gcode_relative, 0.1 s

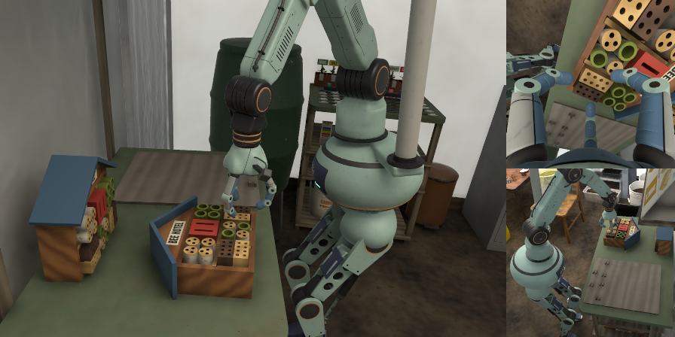R 330 332 122, -1 1 -100, 99 -13 -1, 63, tips 0 -36 140, 36 20 143, -36 20 143. Base. Camera 407 1110 581, -11 -90 -43, -99 9 7

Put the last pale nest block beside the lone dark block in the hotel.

G91 G1 X7.0 Y3.6 Z21.6 A-0.1 B-0.3 C-0.5 S77.6
